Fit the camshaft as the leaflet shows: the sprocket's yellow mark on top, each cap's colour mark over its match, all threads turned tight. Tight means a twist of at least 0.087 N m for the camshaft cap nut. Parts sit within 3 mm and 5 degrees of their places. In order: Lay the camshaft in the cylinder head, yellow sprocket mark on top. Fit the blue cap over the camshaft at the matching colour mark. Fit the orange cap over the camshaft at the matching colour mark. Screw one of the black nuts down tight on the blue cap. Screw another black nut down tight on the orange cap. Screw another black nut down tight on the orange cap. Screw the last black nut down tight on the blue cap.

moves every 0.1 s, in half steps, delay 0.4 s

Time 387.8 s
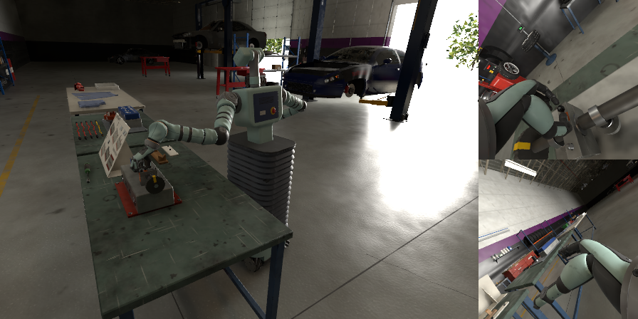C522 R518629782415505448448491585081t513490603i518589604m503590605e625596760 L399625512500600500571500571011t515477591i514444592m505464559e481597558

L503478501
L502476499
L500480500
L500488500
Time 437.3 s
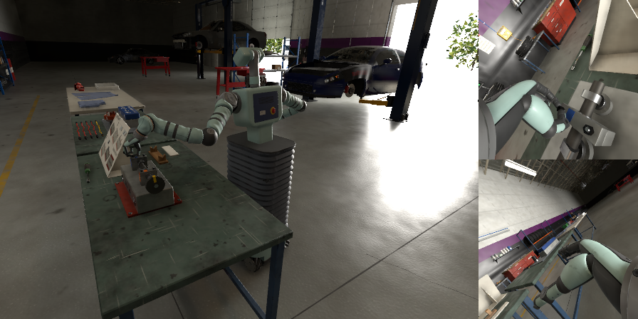C522 R518629782415506448448491585081t513490603i518589604m503590605e625596760 L375625550500600500599500516001t515471590i515453592m506462553e467599561

L501498497
hold
L500498500
hold
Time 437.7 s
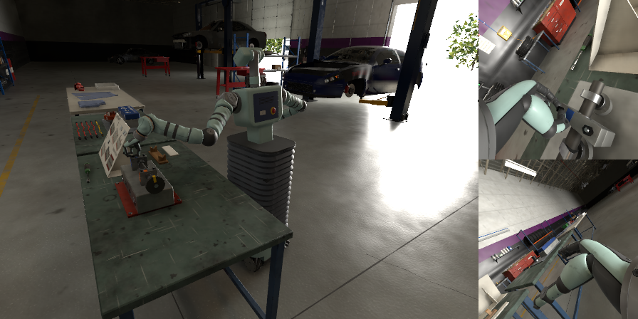C522 R518629782415505448448491585081t513490603i518589604m503590605e625596760 L374625550500600500599500516001t515472590i515453592m506462553e467600562

hold
L503498501t500498499i501503499
Lt500499500i500501500
L506496487t500501500i500499500
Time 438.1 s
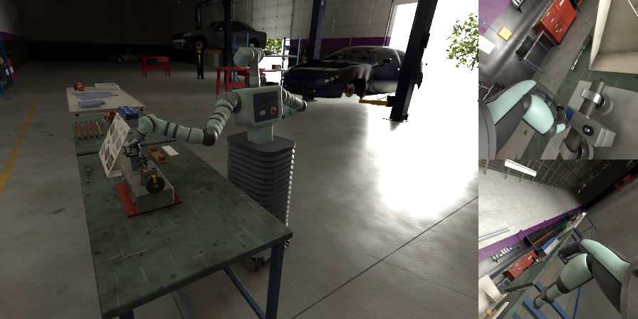C522 R518629782415505448448491585081t513490603i518589604m503590605e625596760 L374625550500600500599500516001t515472590i516453591m506462553e467600562

L510496480t500502500i500498500
L517496513t500503500i500498500e513510500
L516496550500498500500t500501500i499496500m500501502
L496496541500496500500m500501503
L480496509500496500500
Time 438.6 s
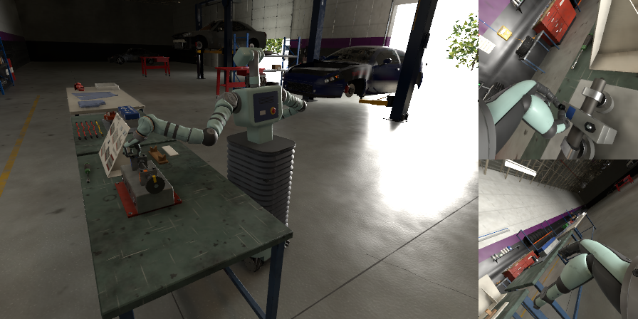C522 R518629782415505448448491585081t513490603i518589604m503590605e625596760 L375625548501600500599500516003t515472590i515452592m506462553e468599561

L473496469500496500500m500500504
L479496442500496500500m500500505
L505498456500496500500
L525500488500496500500
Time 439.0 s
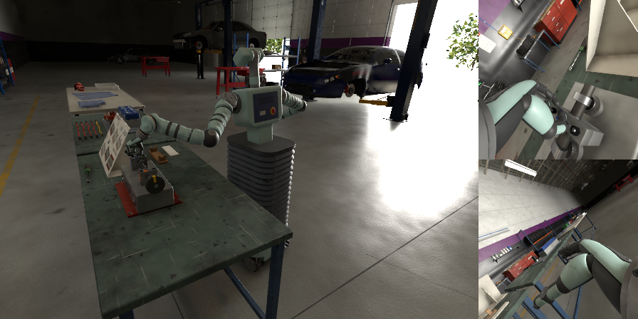C522 R518629782415505448448491585081t513490603i518589604m503590605e625596760 L375625554500600500598500518006t515474590i515447592m506463555e469601562

L526502529500496500500t497496498m499500501
L518498557500496500500t499499500m499500502
L496494541500496500500
L477494507500496500500m500500501
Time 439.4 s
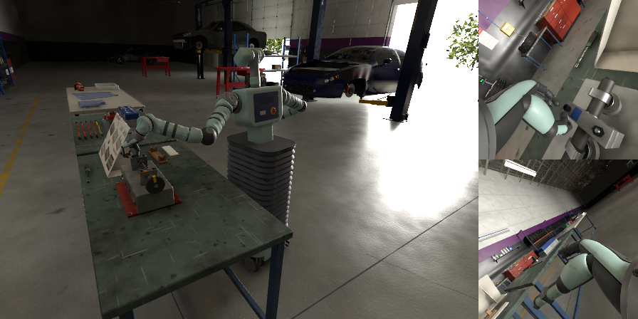C522 R518629782415505448448491585081t513490603i518589604m503590605e625596760 L374625547501600500598499521007t516475591i515448592m506463560e465599562

L474496466500496500500
L485498440500496500500
L509498457500496500500
L527502487500496500500t495494497e525512498
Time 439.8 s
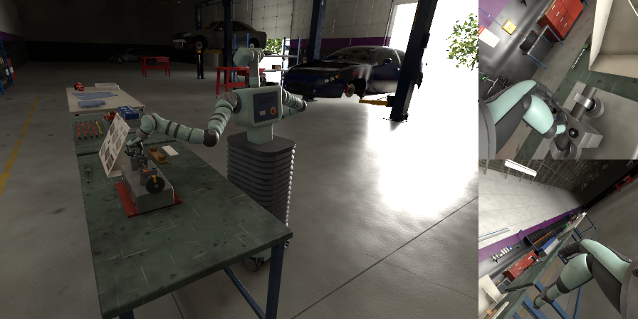C522 R518629782415505448448491585081t513490603i518589604m503590605e625596760 L375625554500600500597500524006t514474591i515447592m505464562e469600561

L524502530500496500500t497495498
L514498558500496500500t499498499
L493496542500496500500
L477496505500496500500t501501500
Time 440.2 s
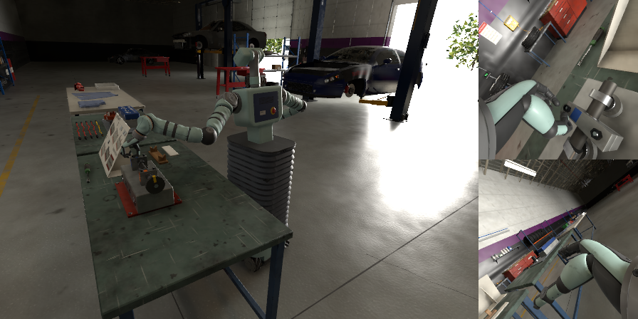C522 R518629782415505448448491585081t513490603i518589604m503590605e625596760 L375625547501600500596499527008t516476592i515447592m505464562e466599561

L478496463500496500500
L489498439500496500500t500501500
L512498458500496500500
L529502486500496500500t494495499
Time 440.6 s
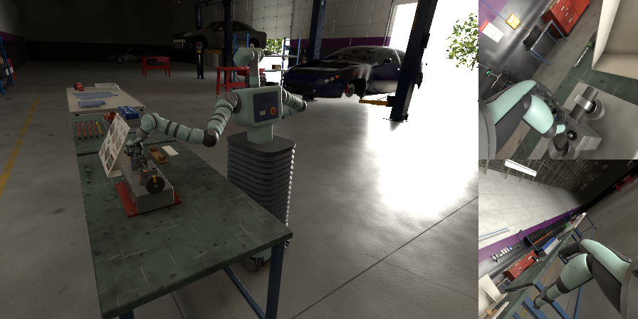C522 R518629782415505448448491585081t513490603i518589604m503590605e625596760 L375625554501600500595499530005t514473590i515447592m505464562e469601562

L522502524501496502500t494495498
L509500556500496500500t497498499
L490498541499496498500t498500500
L477496505500496500500
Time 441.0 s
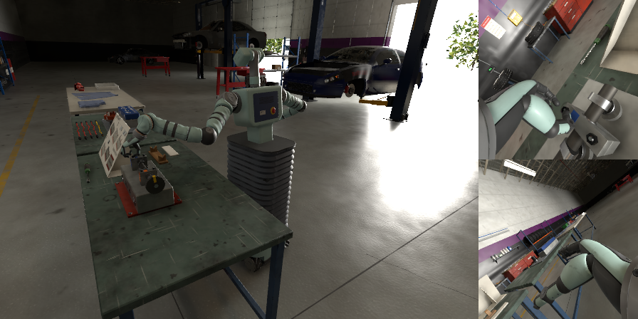C522 R518630783415505448448491585081t513490603i518589604m503590605e625596760 L375624548501600500594499534008t518476591i515447592m505464562e466599562

L480494464500496500500
L495498439500496500500
L514498458500496500500t500499500
L529502486500496500500t495495498e525512498
